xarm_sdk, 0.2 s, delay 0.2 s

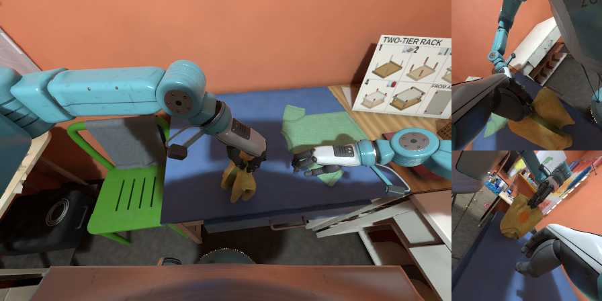R 382 -228 887, 8 33 -94, 21 92 34, 23, tips 15 28 125, 21 65 126, 4 66 125. L 350 -47 972, -1 -5 -100, 12 99 -6, 0, tips 15 -42 123, 22 -56 126, 4 -56 125. Base. Head 0 55. Camera 155 -1 1315, 57 0 -82, 0 -100 0
right.set_servo_cartesian([381.6, -227.5, 887.0, 160.0, 0.1, 166.9])
right.set_gripper_position(200)
right.move_thumb(15.3, 27.9, 124.6)
right.move_index(21.0, 65.5, 125.5)
right.move_middle(3.9, 65.5, 125.5)
left.set_servo_cartesian([349.9, -47.3, 972.4, -176.8, 0.0, 173.3])
left.set_gripper_position(0)
left.move_thumb(15.5, -42.0, 123.3)
left.move_index(21.9, -56.0, 125.9)
left.move_middle(4.5, -55.6, 125.0)
base.move(0.0, 0.0, 0.0)
head.move(-0.1, 54.9)

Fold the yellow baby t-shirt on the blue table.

right.set_servo_cartesian([381.6, -227.0, 887.0, 160.1, 0.1, 166.9])
right.set_gripper_position(201)
right.move_thumb(15.5, 28.1, 124.8)
right.move_index(21.0, 65.7, 125.4)
right.move_middle(4.0, 65.9, 125.6)
left.set_servo_cartesian([349.7, -47.0, 972.5, -176.6, 0.0, 173.3])
left.move_thumb(19.6, -71.9, 107.8)
left.move_index(19.2, -32.3, 114.6)
left.move_middle(4.9, -44.0, 119.1)
